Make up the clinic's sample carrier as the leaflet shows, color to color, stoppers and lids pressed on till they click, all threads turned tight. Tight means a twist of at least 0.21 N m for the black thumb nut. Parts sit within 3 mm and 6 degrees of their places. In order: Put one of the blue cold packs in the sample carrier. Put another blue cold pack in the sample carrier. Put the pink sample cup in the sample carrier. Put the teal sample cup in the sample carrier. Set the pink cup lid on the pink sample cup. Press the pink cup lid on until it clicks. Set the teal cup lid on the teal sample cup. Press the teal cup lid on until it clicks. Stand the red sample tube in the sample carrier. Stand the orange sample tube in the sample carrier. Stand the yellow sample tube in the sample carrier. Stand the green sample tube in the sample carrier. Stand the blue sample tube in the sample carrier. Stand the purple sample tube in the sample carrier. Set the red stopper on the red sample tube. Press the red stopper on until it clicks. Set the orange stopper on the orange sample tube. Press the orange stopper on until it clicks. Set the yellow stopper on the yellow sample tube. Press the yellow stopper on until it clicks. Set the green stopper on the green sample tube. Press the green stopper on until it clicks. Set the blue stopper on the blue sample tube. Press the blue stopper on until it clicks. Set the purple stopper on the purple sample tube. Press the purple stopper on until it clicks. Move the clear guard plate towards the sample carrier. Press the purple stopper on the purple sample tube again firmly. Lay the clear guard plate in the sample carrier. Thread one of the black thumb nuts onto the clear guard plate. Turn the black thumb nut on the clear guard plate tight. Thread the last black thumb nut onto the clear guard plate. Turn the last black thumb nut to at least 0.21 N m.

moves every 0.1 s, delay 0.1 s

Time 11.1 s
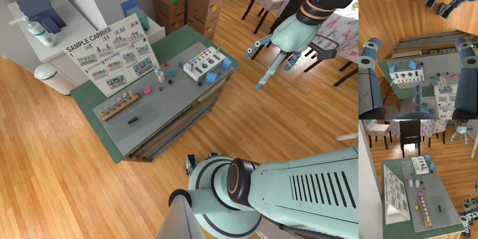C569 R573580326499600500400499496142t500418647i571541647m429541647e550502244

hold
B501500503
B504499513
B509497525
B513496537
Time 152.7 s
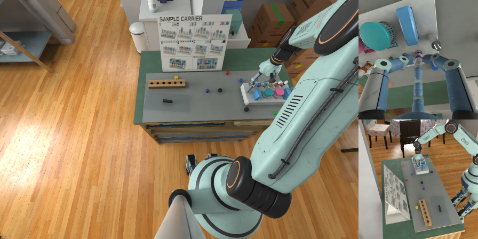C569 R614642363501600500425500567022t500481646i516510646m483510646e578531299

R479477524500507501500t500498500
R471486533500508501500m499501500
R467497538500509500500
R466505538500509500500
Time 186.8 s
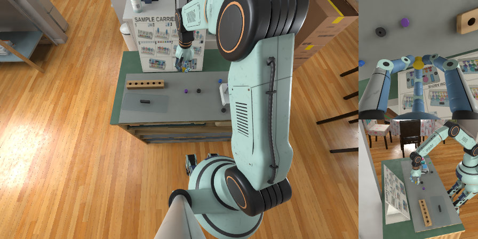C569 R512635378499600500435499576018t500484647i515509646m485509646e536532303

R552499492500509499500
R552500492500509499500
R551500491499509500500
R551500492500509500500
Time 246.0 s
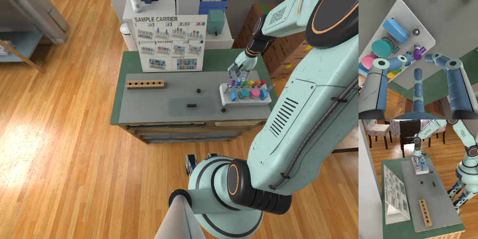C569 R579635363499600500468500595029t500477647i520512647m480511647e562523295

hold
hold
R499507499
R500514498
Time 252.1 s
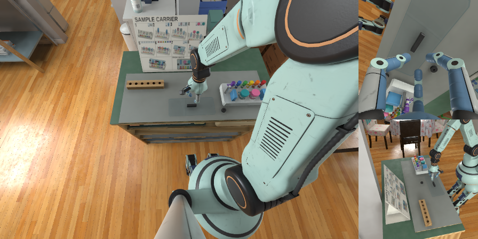C569 R519646335501600500494500600034t500475647i522512646m479513646e539516284

R496522498500503501500
R499512499
hold
hold
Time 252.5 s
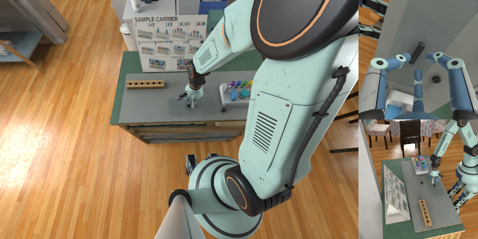C569 R518652335500600500497500600034t500475647i522512646m479513646e537519288

hold
R500507500
R500515500500499500500
R500517500
R500516500
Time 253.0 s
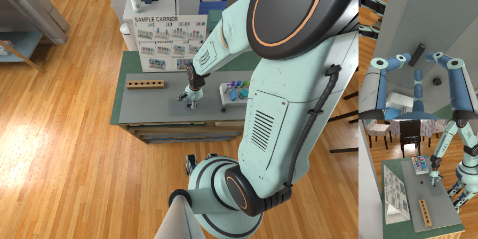C569 R518656335500600500496500600034t500475647i522512646m479513646e536521291

R500512500
R500508500
hold
R500501500
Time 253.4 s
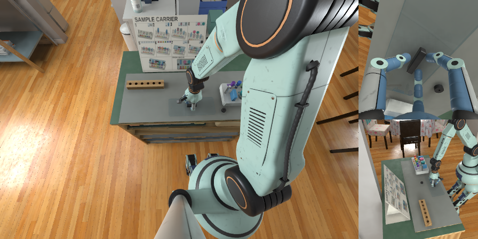C569 R518661335500600500496500600034t500475647i522512646m479513646e535523294

hold
Rt500512500i490494500m510494500
hold
Rt500509500i492496500m507496500
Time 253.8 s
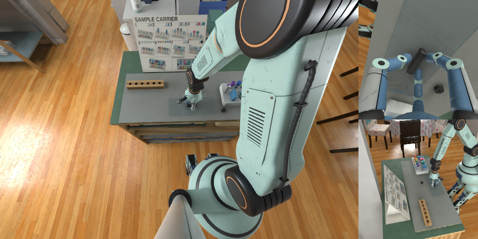C569 R518661335500600500496500600020t500482647i516509647m484509647e535523294

Rt500502497i497498497m503498497
Rt500507495i492494494m508494494
Rt500513492i487490490m514490490
Ri488491492m512491492
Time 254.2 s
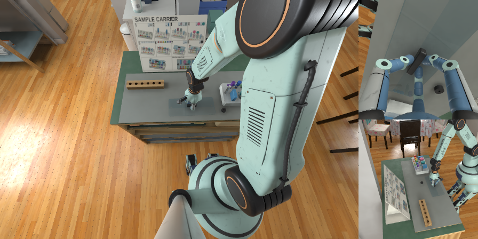C569 R518661335500600500496500600013t500482646i511508644m490508644e535524294

Rt500515493i491491494m509491494
Ri494492496m505491496
Ri495491496
hold
R500496500i496490496m505490496
R500490500
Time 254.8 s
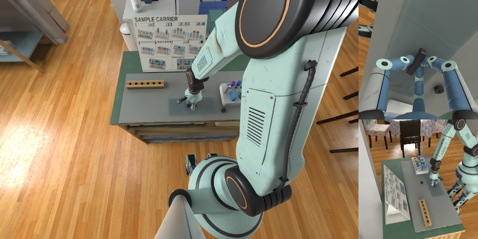C569 R518661335500600500496500600010t500483646i509507643m492507643e536523294

R501482500t500513494i491492494m509492494
R501476500
R504468501
R510457502
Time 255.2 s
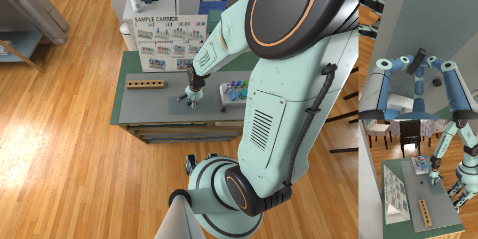C569 R519652335500600501496499600009t500482646i507507643m493507643e538517286

R517452504
R525453506
R533459508499501499500
R539465510
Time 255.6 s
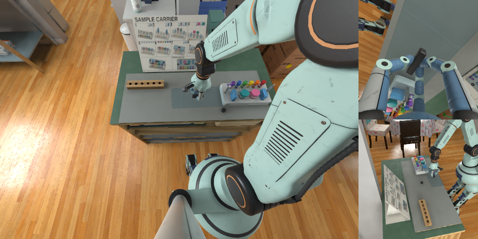C569 R528632337499600501496499600009t500482646i507507643m493507643e546510274

R543472511
R546478511
R549483512t500514493i494492495m506491495
R552486513
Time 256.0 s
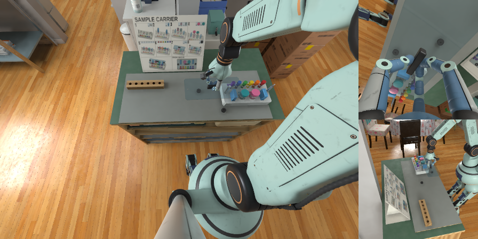C569 R547620342499600500496500600009t500482646i507507643m493507643e551508270

R551490513
R551494512500501499500
R553497512
R554498513
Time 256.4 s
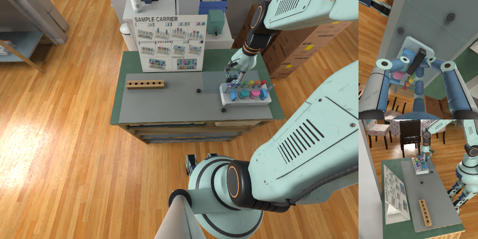C569 R570616347499600500497500600009t500482646i507507643m493507643e557510274

R552502513i492493494m508492494
R551507512
R545515511
R537524509
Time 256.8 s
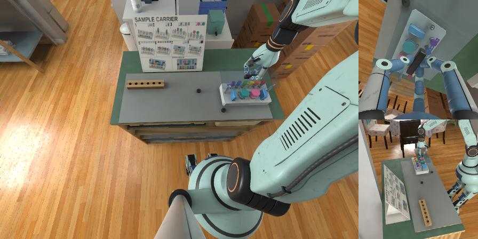C569 R592618352499600500497500600009t500482646i507507643m493507643e565515283

R524528506
R512525503
R504517501
hold
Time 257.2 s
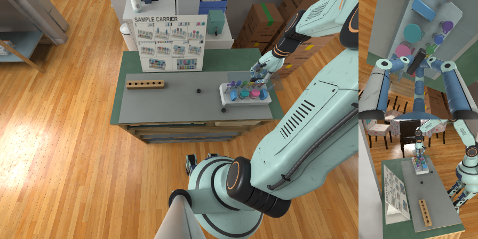C569 R601629355500600500497500600009t500482646i507507643m493507643e570520289

R500501500500500500500
hold
hold
R499500500499500500500
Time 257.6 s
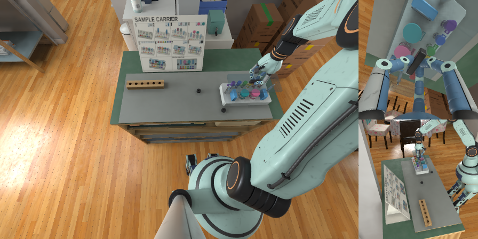C569 R602630355500600500497500600009t500482646i507507642m493507643e570520289

R499501500498500499500
R500502501497500499500
R500502501496500499500
R500503501
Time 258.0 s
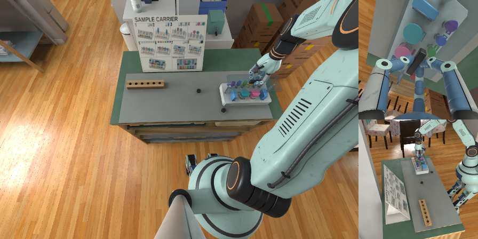C569 R601631355501600496497504600009t500482646i507507642m493507643e570522291

R499504501
R499504500
R500504500
R500504500
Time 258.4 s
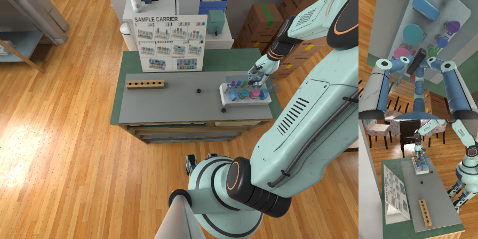C569 R601633355501600495497505600009t500482646i507507642m493507643e570522292

R500504500
R500504500
R500504500
R500504499
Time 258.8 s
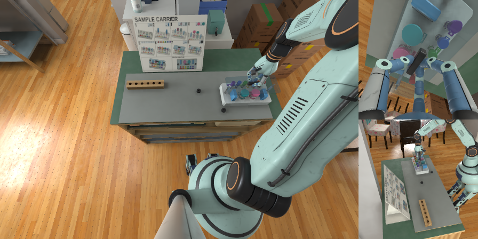C569 R601635355501600495497505600009t500482646i507507642m493507643e571523293

R500504499
R500504500
R500504500
R500503500
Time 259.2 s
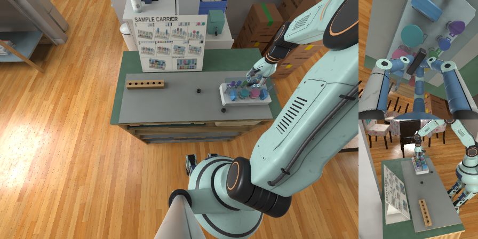C569 R601637355501600495497505600009t500482646i506507642m493507643e571524294

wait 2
Rt500512494i495493496m506493495
Rt500505497i502498500m498498499
Rt500497500i511503503m489503503
Rt500494501i514505504m486504504
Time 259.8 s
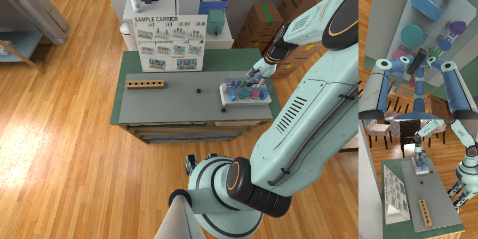C569 R601637355501600495497505600012t500481646i508508643m492508643e571524294

Rt500494501i515505504m485504504
Rm491503502
Ri503501501m497502501
hold
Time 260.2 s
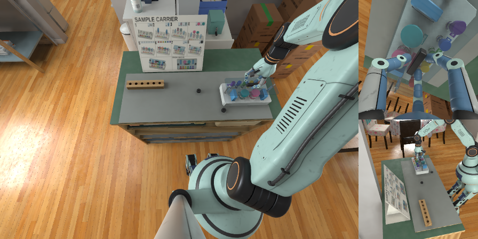C569 R601637355501600495497505600033t500475647i521512647m478512647e571524294

Rm501500500
hold
Rt500501500
hold
R500500500
R500496500499500500500
R500492500
R500488500
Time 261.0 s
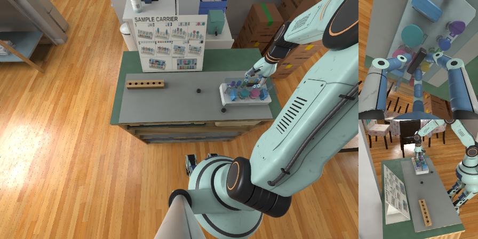C569 R601635355501600495497506600032t500476647i521512647m479512647e571524293

R497484501500498499500t500498500i501500500m499501500
R481482502501490500500
R463484503502482501500
R452490504502478502500
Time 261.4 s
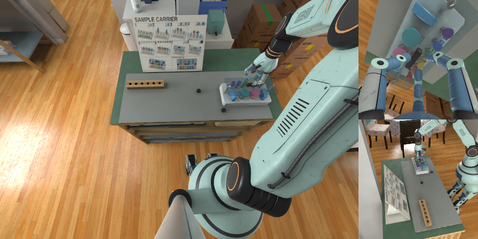C569 R593628356502600497483504598035t500475647i522512647m478513647e566519289

R448498504501477502500
R448503504501477502500
R447505504502478501500
R448506505502478501500
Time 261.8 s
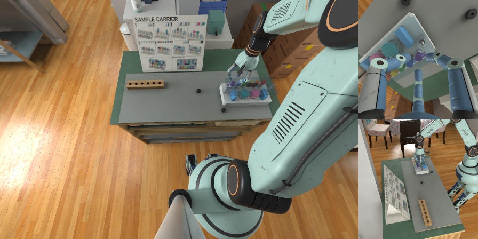C569 R570629357501600499450501587035t500474647i522512647m478513647e558517287

R447508505501477501500
R448512505500477501500
R451516504500478501500
R453522504500478501500
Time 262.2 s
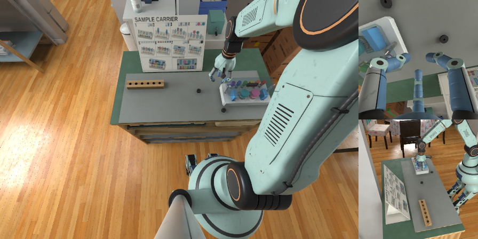C569 R547634359501600500423500564035t500474647i522512647m478513647e550519290

R457527503500478501500
R466533503500479501500
R478535502500482501500
R488530501500486501500
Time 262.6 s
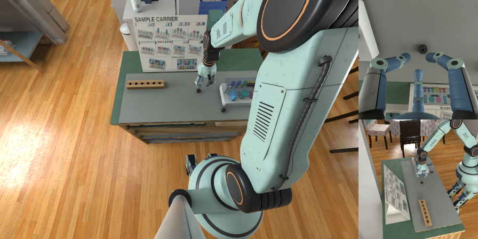C569 R532648361500600500407500538035t500474647i522512647m478513647e543526298

R495522500500490500500
R498512499500494500500
R500503500
hold
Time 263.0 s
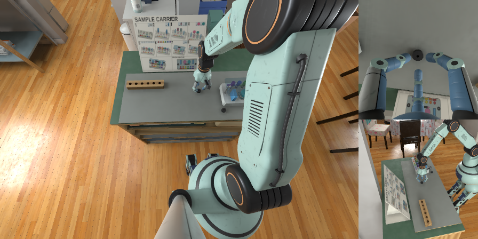C569 R531654361500600500404500528035t500474647i522512647m478513647e542529301

hold
R500507500
R500514500500501500500
R500516500
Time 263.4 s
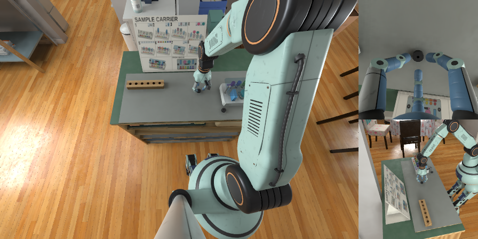C569 R531657361500600500404500529035t500474647i522512647m478513647e542531303

R500514501
R501512500
R501508500
R500504500
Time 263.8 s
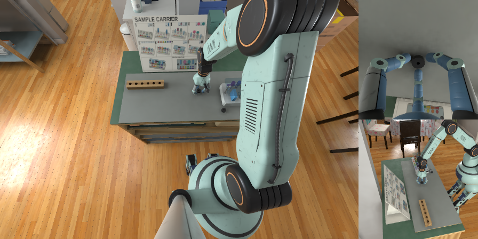C569 R531662361500600500404500529035t500474647i522512647m478513647e542533306

hold
hold
Rt500507500i494497500m506497500
Rt500504499i498499499m502498499
Rt500505498i493496497m507496497
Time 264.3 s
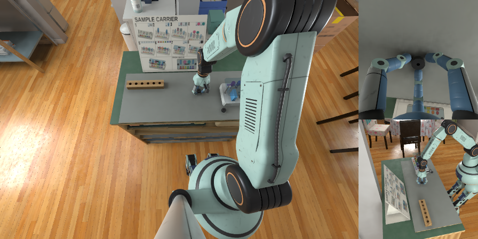C569 R531662361500600500404500529028t500479647i519511647m481511647e541534306

Rt500505500i495497500m505497500
Rt500504501i497499501m503498501
Rt500500499i499500500m501500500
Rt500503497i495497496m505497496
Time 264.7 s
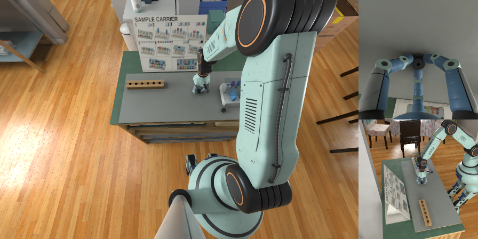C569 R531662361500600500404500529024t500480647i517510647m482510647e541534306

Rt500504496i493496495m507496495
Rt500506498i492496496m508495496
Ri493496497m507496497
hold
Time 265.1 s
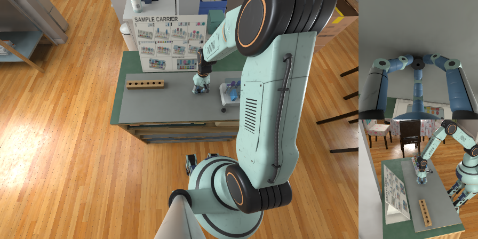C569 R531662361500600500404500529023t500480646i517509645m483509646e541534306

hold
R500497500
R500493500500499500500
R500486500500494500500
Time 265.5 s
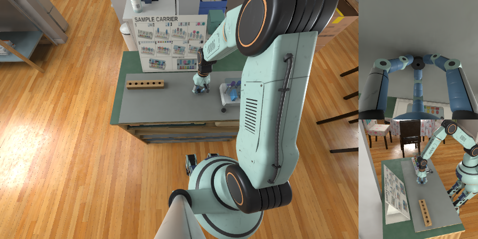C569 R531661361500600500404500529023t500481646i517509645m483509646e542533305

R502478500500489500500
R506468499500482500500
R511460498500476500500
R518458496500474500500
